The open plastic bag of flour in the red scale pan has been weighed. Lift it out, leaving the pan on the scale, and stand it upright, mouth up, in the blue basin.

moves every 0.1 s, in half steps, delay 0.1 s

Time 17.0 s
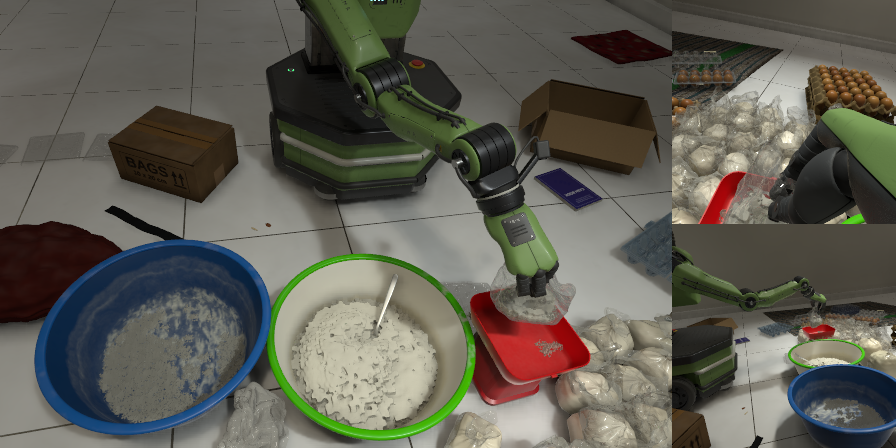C544 R584627356542591504515498401000t513536625i519550625m504550626r488547622e527595443

hold
hold
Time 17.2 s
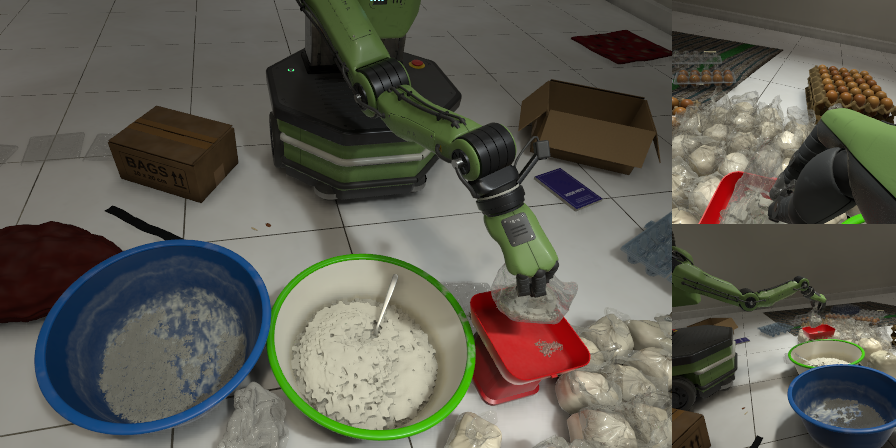C544 R584627356542591504515498401000t513536625i519550625m504549625r488547622e527595443

hold
hold
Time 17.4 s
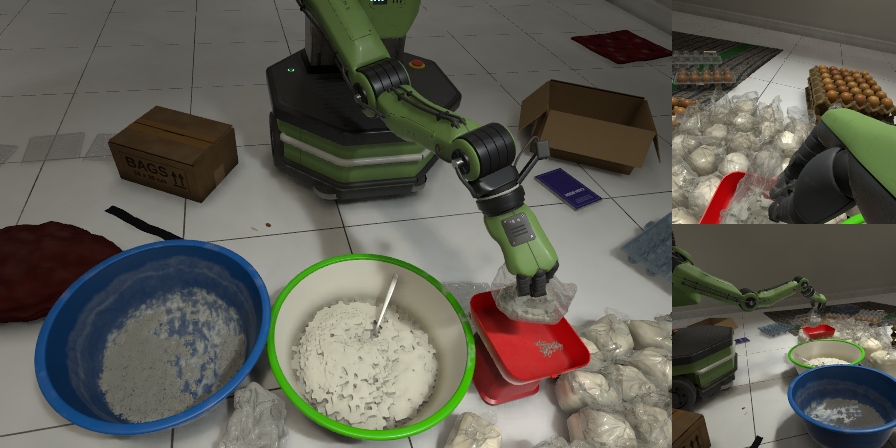C544 R584627356542591504515498401000t513536625i519549625m504549626r488547622e527595443

hold
hold
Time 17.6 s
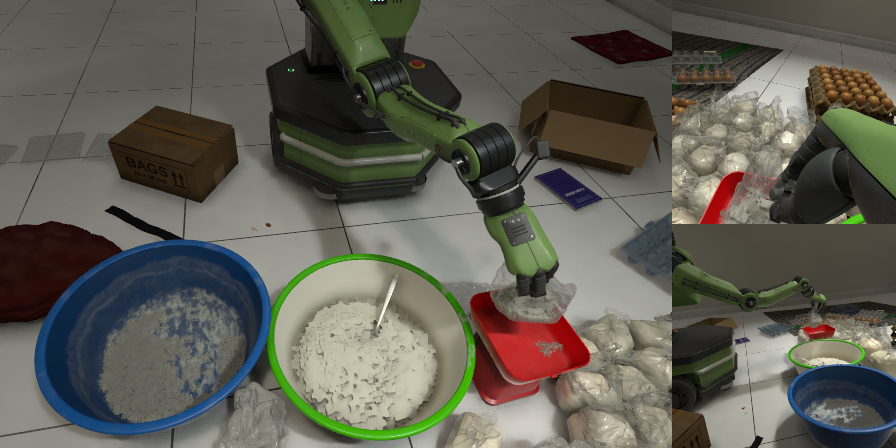C544 R584627356542591504515498401000t512536625i519549625m504550626r488547622e527595443

hold
hold
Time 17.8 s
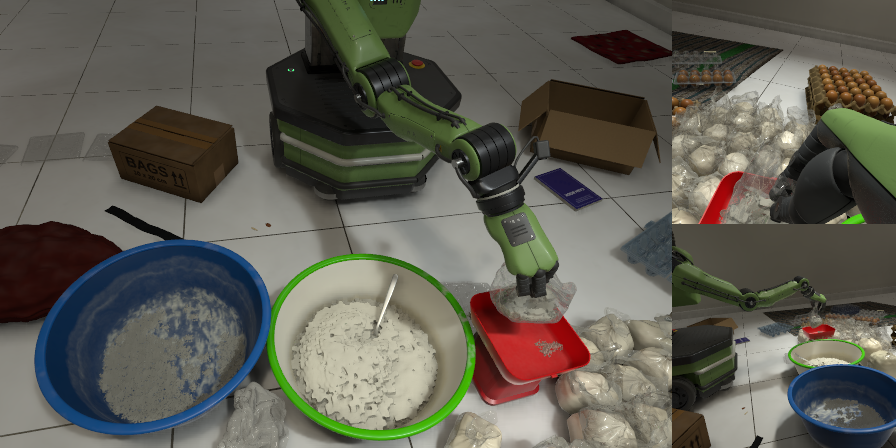C544 R584627356542591504515498401000t512536625i519549625m504550626r488547622e527595443

hold
hold
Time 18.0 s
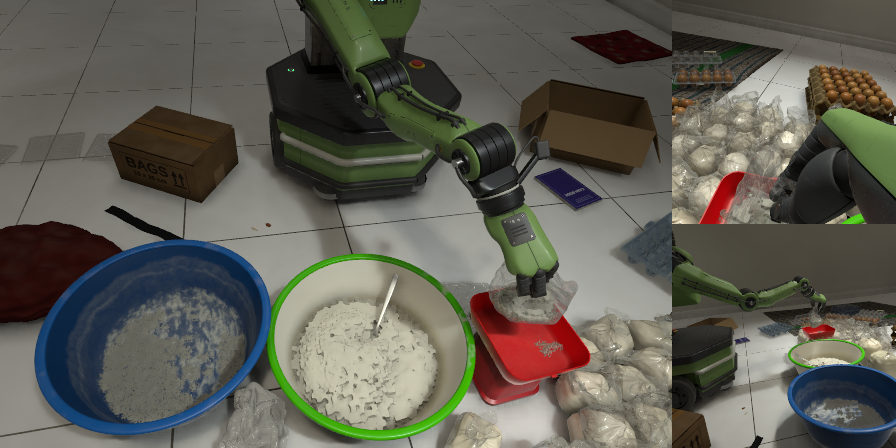C544 R584627356542591504515498401000t512536625i519549625m504551626r488547622e527595443

hold
hold
